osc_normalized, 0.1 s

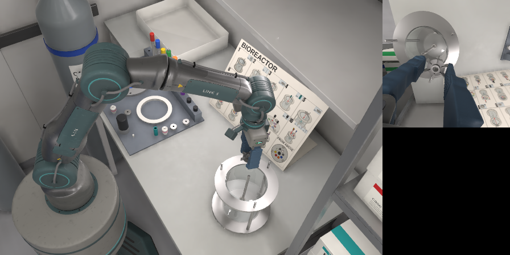R 383 -444 249, 0 0 -100, 69 73 0, 45. Base. Camera -247 -668 1223, 50 34 -80, 56 -83 0

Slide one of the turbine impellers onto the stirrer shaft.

[-0.019, -0.015, -0.011, 0.000, 0.000, 0.000, 0.25, 0.000, 0.000, 0.000]
